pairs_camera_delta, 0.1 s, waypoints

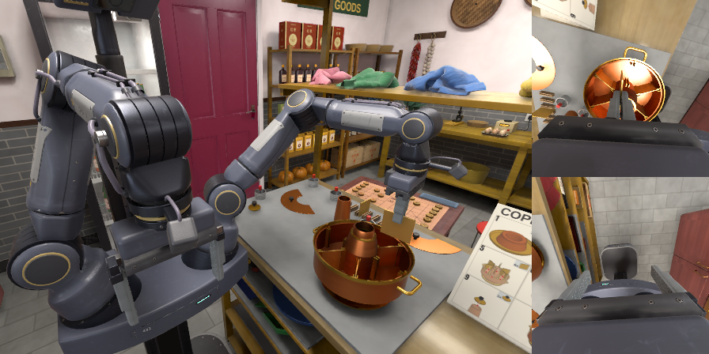R -121 156 361, 1 92 40, -79 24 -56, 110. L 324 97 631, 1 92 40, -72 28 -63, 2. Base. Camera 1458, -1 -92 -40

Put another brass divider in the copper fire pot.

R: position x=-1 y=+0 z=+0 rotation rx=+0.0 ry=+0.0 rz=-0.1 | L: position x=-14 y=+47 z=-9 rotation rx=-0.1 ry=+7.5 rz=+3.2 grip=-2 | base forward=+0 left=+0 turn_left=+0.0
